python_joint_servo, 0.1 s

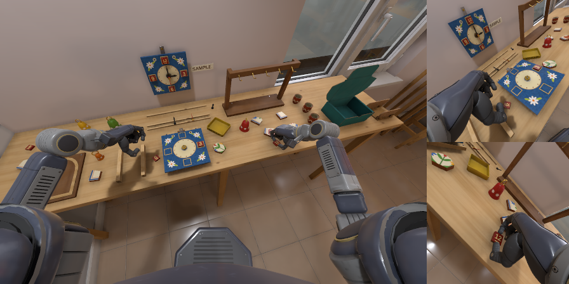R joints 64 39 -65 80 55 -66 -34, 530 -304 866, 0 0 -100, 87 50 0, 12, tips 17 28 107, 17 65 108, 7 45 65, -10 41 58, -22 41 52. L joints 93 55 -86 112 72 -63 8, 434 270 991, 0 -34 -94, -98 16 -6, 20, tips 16 -23 106, 17 -71 107, 6 -44 74, -10 -41 66, -21 -39 59. Torso joints 638. Base. Head 0 55. Camera 105 0 1488, 57 0 -82, 0 -100 0
right.servo_j([1.124, 0.680, -1.127, 1.394, 0.955, -1.148, -0.588])
right.gripper.move(0.012)
right.move_thumb(0.017, 0.028, 0.107)
right.move_index(0.017, 0.065, 0.108)
right.move_middle(0.007, 0.045, 0.065)
right.move_ring(-0.010, 0.041, 0.058)
right.move_little(-0.022, 0.041, 0.052)
left.servo_j([1.620, 0.958, -1.498, 1.949, 1.264, -1.108, 0.143])
left.gripper.move(0.020)
left.move_thumb(0.016, -0.023, 0.106)
left.move_index(0.017, -0.071, 0.107)
left.move_middle(0.006, -0.044, 0.074)
left.move_ring(-0.010, -0.041, 0.066)
left.move_little(-0.021, -0.039, 0.059)
torso.move(0.638)
base.move(0.000, 0.000, 0.000)
head.move(-0.002, 0.959)

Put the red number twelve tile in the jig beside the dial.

right.servo_j([1.121, 0.675, -1.127, 1.471, 0.906, -1.183, -0.488])
right.gripper.move(0.000)
right.move_thumb(0.017, 0.031, 0.105)
right.move_index(0.018, 0.060, 0.106)
right.move_middle(0.007, 0.044, 0.065)
right.move_ring(-0.011, 0.041, 0.058)
right.move_little(-0.021, 0.041, 0.053)
left.servo_j([1.620, 0.957, -1.498, 1.949, 1.265, -1.108, 0.142])
left.move_thumb(0.016, -0.022, 0.107)
